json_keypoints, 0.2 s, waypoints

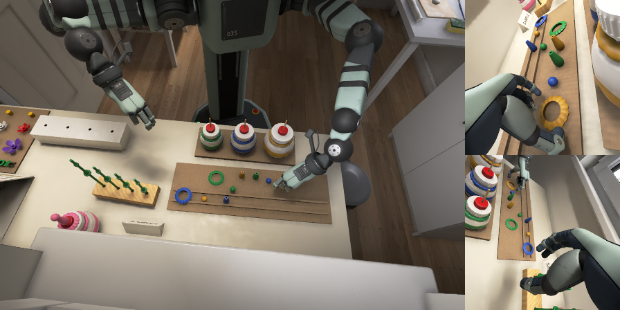R 391 -348 960, 1 1 -100, 86 51 1, 45, tips 12 11 105, 20 68 105, 5 68 105, -8 34 55. L 589 22 773, -13 -4 -99, -30 95 0, 39, tips 13 -4 97, 13 -75 98, 5 -37 62, -8 -34 55. Base. Camera 817 -226 1478, -45 14 -88, 25 97 2
{"right": {"points": [390.1, -349.0, 1079.6, 363.4, -364.7, 959.2, 419.1, -331.5, 960.0], "thumb": [12.2, 10.6, 104.7], "index": [20.1, 67.9, 105.2], "middle": [5.1, 68.0, 105.4], "ring": [-8.5, 33.8, 55.1]}, "left": {"points": [604.6, 26.5, 891.9, 579.8, 49.9, 773.1, 597.8, -6.7, 773.0], "thumb": [12.6, -3.6, 96.6], "index": [12.5, -74.7, 97.6], "middle": [5.1, -36.6, 62.3], "ring": [-8.3, -33.8, 55.1]}, "base": [0.0, 0.0, 0.000]}

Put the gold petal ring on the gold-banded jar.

{"right": {"points": [389.9, -349.2, 1079.6, 363.1, -364.9, 959.2, 419.1, -331.5, 960.0], "thumb": [12.4, 10.4, 104.7], "index": [20.1, 68.1, 105.3], "middle": [4.8, 68.5, 105.4], "ring": [-8.4, 33.8, 55.2]}, "left": {"points": [604.8, 26.1, 879.7, 580.2, 49.3, 760.8, 598.2, -7.0, 760.8], "thumb": [12.6, -4.5, 95.6], "index": [12.5, -73.8, 96.6], "middle": [5.1, -36.8, 62.4], "ring": [-8.3, -33.8, 55.2]}}
